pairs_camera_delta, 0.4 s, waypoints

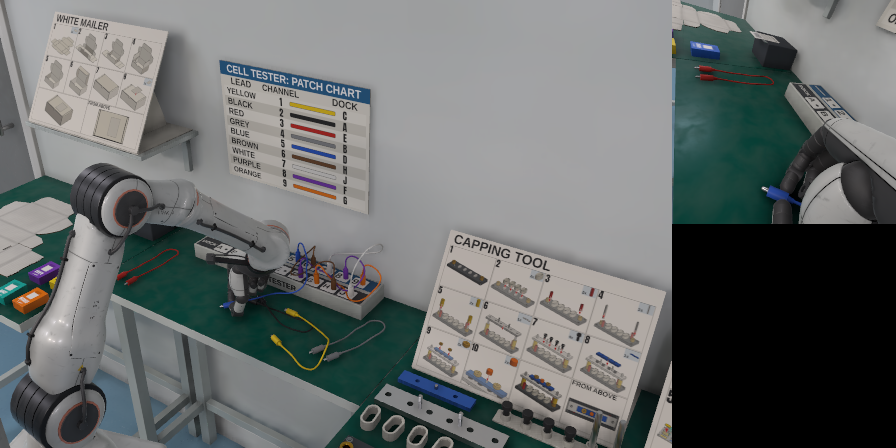R -246 200 1661, -22 87 44, -22 -48 85, 0, tips 24 50 154, 26 81 157, 9 61 105, -14 57 93, -31 55 84. Base. Camera 983, -1 -87 -49

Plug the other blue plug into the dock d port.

position x=+0 y=+2 z=+0 rotation rx=-0.1 ry=+0.0 rz=+0.1 thumb thumb_x=+1 thumb_y=+9 thumb_z=-5 index index_x=+2 index_y=-9 index_z=-5 middle middle_x=+0 middle_y=+0 middle_z=-6 ring ring_x=+0 ring_y=+0 ring_z=-4 little little_x=+1 little_y=+1 little_z=-4
